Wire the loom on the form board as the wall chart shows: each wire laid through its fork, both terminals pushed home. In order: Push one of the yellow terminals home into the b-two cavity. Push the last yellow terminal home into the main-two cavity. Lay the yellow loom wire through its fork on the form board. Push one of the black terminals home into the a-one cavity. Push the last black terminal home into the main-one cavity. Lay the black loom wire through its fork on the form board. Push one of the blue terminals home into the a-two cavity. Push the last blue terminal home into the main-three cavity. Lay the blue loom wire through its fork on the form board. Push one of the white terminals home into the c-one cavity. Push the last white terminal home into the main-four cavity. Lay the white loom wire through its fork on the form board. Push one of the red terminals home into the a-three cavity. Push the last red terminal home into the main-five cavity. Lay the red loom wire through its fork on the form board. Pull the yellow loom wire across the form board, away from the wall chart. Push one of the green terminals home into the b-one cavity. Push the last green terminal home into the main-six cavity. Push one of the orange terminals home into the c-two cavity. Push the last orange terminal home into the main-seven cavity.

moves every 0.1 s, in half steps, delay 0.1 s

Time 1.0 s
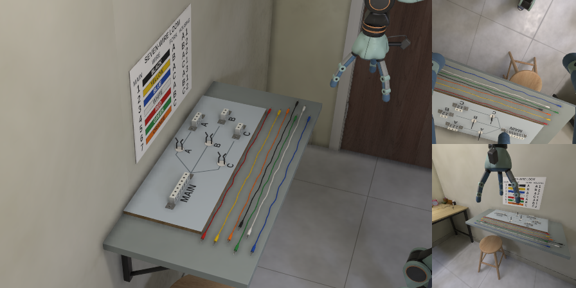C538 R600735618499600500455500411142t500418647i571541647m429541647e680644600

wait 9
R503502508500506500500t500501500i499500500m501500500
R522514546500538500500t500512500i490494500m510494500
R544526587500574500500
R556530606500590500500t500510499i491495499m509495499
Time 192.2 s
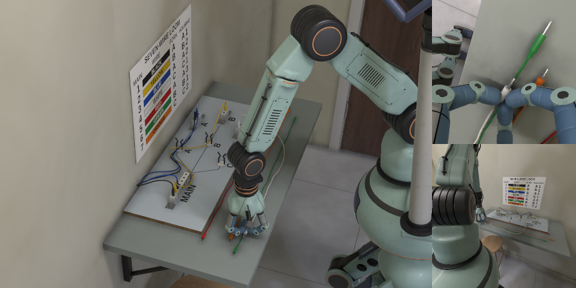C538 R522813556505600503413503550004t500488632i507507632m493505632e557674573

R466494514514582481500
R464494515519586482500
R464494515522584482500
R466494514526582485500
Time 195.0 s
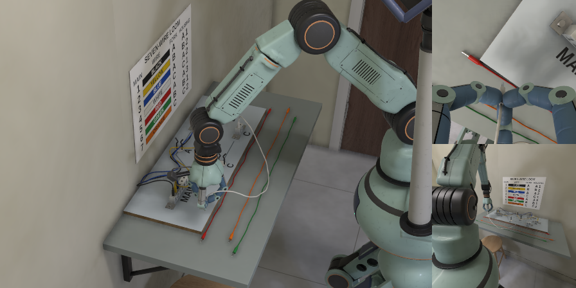C538 R496795566499600500518500598002t500489632i506504631m493505633e556674581

R487428463501446497500t500508495i492495494m510493491
R479446452500428500500m511493491
R475452442499416498500
R476456441499414498500
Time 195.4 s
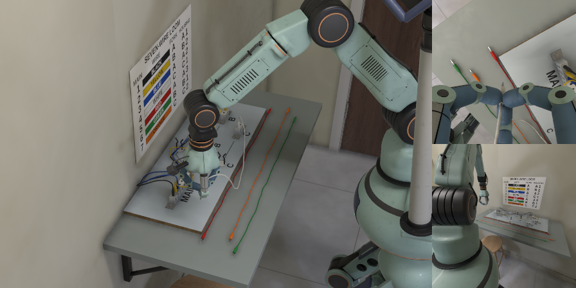C538 R492780557499600500473500596002t500489632i506504631m493505633e561669578

R473458441499416498500
R464464445500428500500
R453476453498442501500
R447496466497466499500
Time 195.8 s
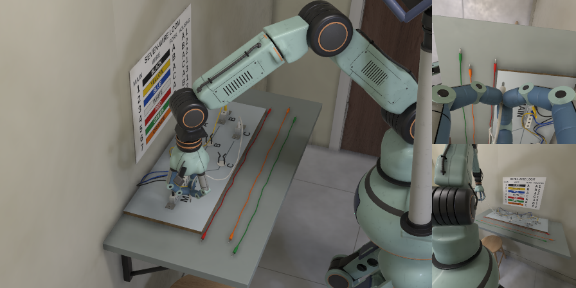C538 R485771545500600500424500565002t500489632i506504631m493505633e559672573

R452516480500486500500
R472534502
R495544525t500507495i493496495m510493492
R513536554498508501500t500507496i494496496m509494493
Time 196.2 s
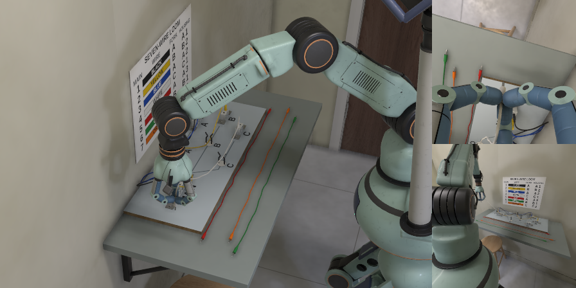C538 R477776542500600500417500556002t500489632i506504631m493505633e553680569

R522526574498518501500t500506496i494497496m508494493
R521516576498540501500
R516508569500560500500
R512504562500576500500t500507495i493496495m509494492
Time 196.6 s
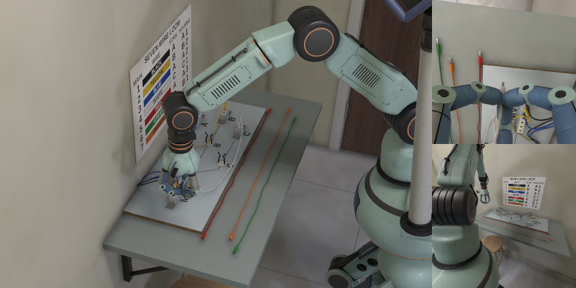C538 R481781558500600499432500573002t500489633i506504631m493505633e554677576

R509504555501584502500t500508495i492495494m510493491
R508504553501588502500t500509494i491495493m511492490
R506504554501588502500
R506502554501588502500
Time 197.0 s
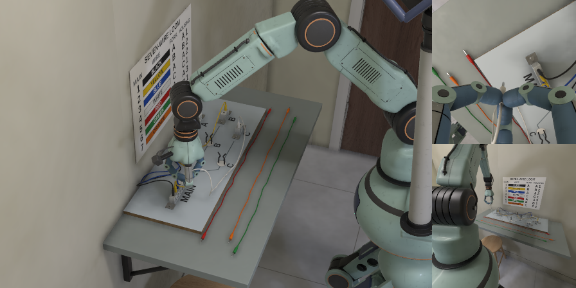C538 R483782570498600499489501599002t500489633i506504631m493505633e556674582

R506502554499588503500
R509504555498588501500
R508504553500586500500
R505504553501586502500
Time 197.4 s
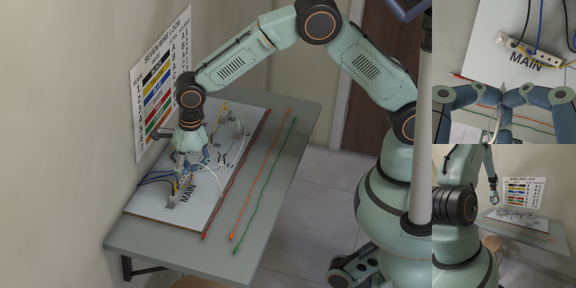C538 R484783582497600500554502584002t500489633i506504631m493505633e558672588

R501508550501580502500
R489518544500562500500
R472528537500542500500
R458540527501522502500
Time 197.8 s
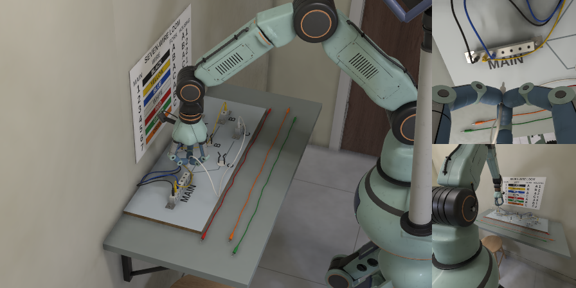C538 R483786593497600501589502545002t500489633i506504631m493505633e557673592

R452544521
R469528512
R490508502
R500500500
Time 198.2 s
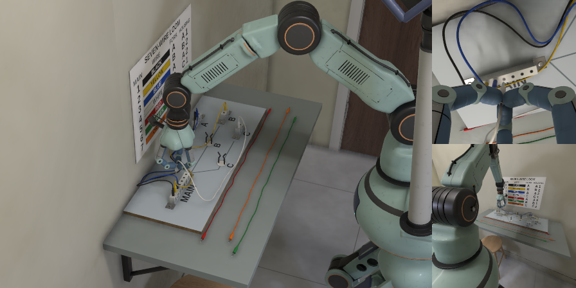C538 R475793597497600502592503539002t500489633i506504631m493505633e549682594

hold
R500500500
R500502500
R505516497
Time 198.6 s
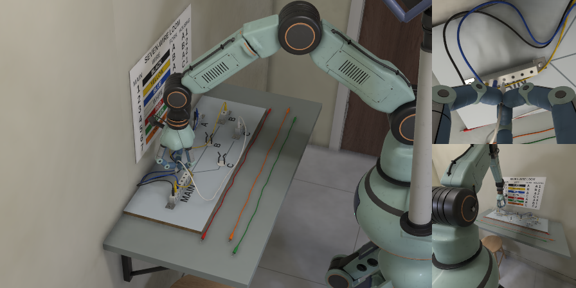C538 R475793597496600502592503539002t500489633i506504631m493505633e549682594

R508532494
R509536492
R510532493
R508524494
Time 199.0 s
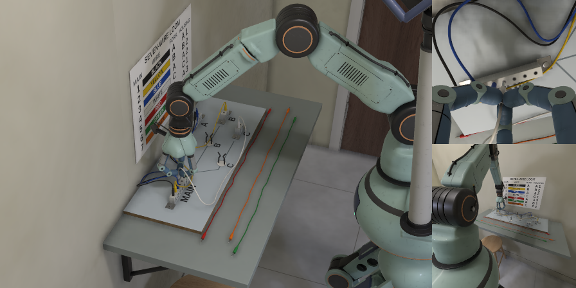C538 R476799595496600502592503540002t500489633i506504631m493505633e548684594

R507516495
R503512501
R499510506
R499508506
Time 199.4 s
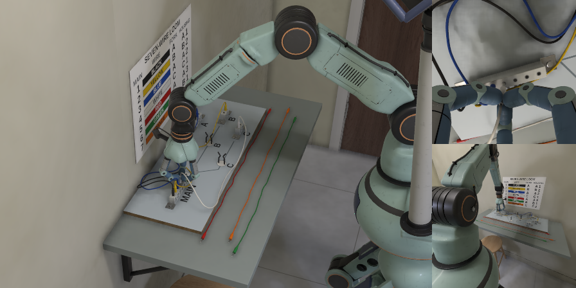C538 R477802595496600502592503540002t500489633i506504631m493505633e547685593

R499508503499500498500
hold
hold
hold
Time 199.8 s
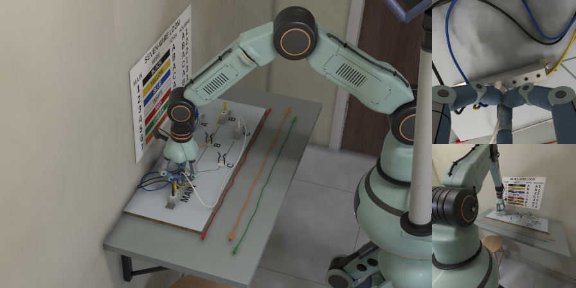C538 R477803595496600501592503540002t500489633i506504631m493505633e547686594

R498506504t500510493i489493491m514491488
R496508505t500515488i483490484m520488481
R497514502t500517487i482489482m521487479
R498520501
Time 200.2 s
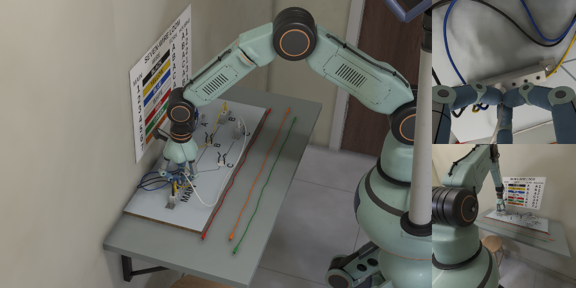C538 R477804596496600501592503540002t500489632i506504631m493505633e546687594

R498524501i481489482
R498528501
R498522501
hold
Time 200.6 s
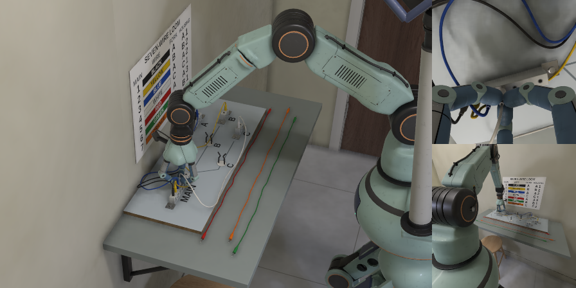C538 R477805596496600501592503540003t500489632i507504631m493506633e546688594

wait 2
R498508501
R498498501
R498496501
hold
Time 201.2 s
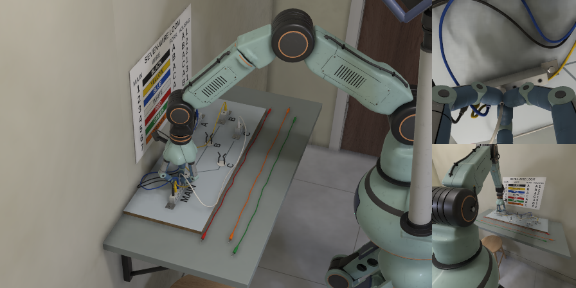C538 R477805596497600501592503540002t500490633i506504632m493506633e546688594

hold
Rt500515488i483490484m519487481
Rt500506494i493496492m509493490
Rt500495498i505503499m496501497
Rt500491500i510505501m491504499
Rt500490501i512506502m490504500
Rt500495501i507504502
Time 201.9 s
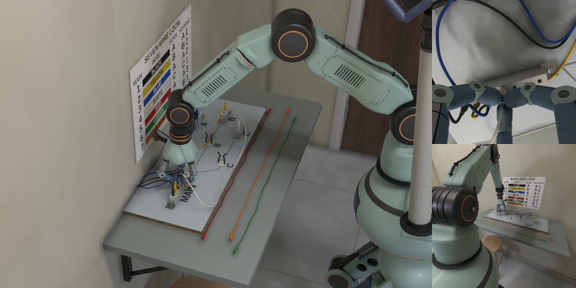C538 R476805596496600501592503540009t500486631i510506631m490507631e546687594

Rm497501501
hold
R504480502
R506446505m501500500
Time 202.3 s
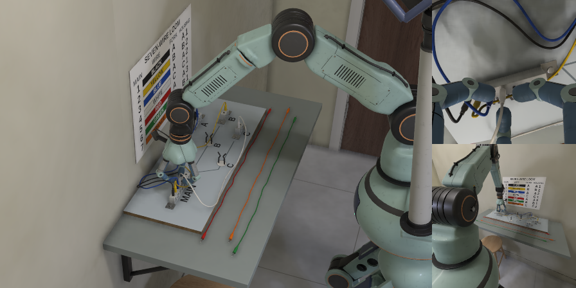C538 R476805596496600501592503539023t500481632i517510632m483510633e546687594

R519428516500496500500
R540432530499490498500
R559450547498480497500
R575472562499464496500
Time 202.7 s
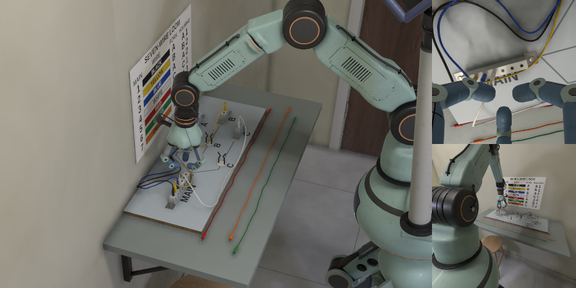C538 R481791600496600501590503543023t500481632i517510632m484510633e553678596

R585488570499462496500
R590496574499470496500
R569498557499480496500
R533500526
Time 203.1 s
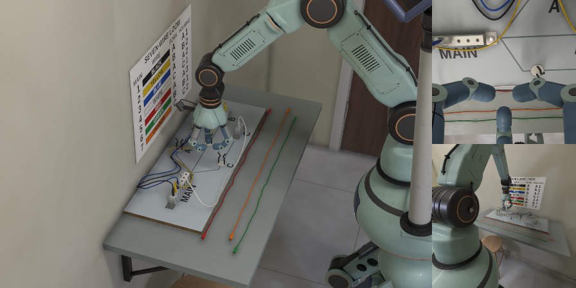C538 R499787615498600500577501564022t500481632i517510632m484510633e564668602

hold
hold
hold
R522530504502516499500
